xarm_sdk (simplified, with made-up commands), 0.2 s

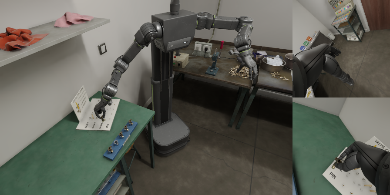R 246 -663 135, 17 -4 -99, -32 -95 -2, 4, tips 13 27 105, 13 50 106, 5 37 56, -8 35 50, -18 34 46. L 524 221 315, 0 0 -100, -100 0 0, 81, tips 13 10 103, 18 -89 104, 3 -90 105, -11 -90 102, -24 -88 86. Base. Camera 1047 -675 880, -71 30 -64, 44 90 -6
right.set_servo_cartesian([245.9, -663.2, 135.2, -179.0, -9.7, -18.8])
right.set_gripper_position(39)
right.move_thumb(12.7, 26.8, 104.7)
right.move_index(13.1, 49.5, 105.7)
right.move_middle(5.4, 36.7, 56.2)
right.move_ring(-8.4, 34.6, 50.0)
right.move_little(-17.9, 33.9, 45.6)
left.set_servo_cartesian([524.2, 220.8, 315.5, 179.9, 0.0, -90.0])
left.set_gripper_position(850)
left.move_thumb(12.6, 10.3, 103.3)
left.move_index(17.7, -89.0, 104.3)
left.move_middle(3.3, -89.5, 105.3)
left.move_ring(-10.5, -90.1, 102.1)
left.move_little(-23.7, -87.9, 85.7)
base.move(0.0, 0.0, 0.0)

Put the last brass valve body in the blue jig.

right.set_servo_cartesian([300.1, -652.4, 136.1, -179.1, -9.9, -23.2])
right.set_gripper_position(0)
right.move_thumb(13.5, 34.0, 103.0)
right.move_index(13.7, 43.3, 103.5)
right.move_middle(5.4, 36.5, 56.7)
right.move_ring(-8.4, 34.7, 49.7)
right.move_little(-17.5, 34.0, 45.6)
left.set_servo_cartesian([523.7, 220.6, 315.7, 179.8, 0.0, -90.0])
base.move(0.1, 0.1, 0.0)
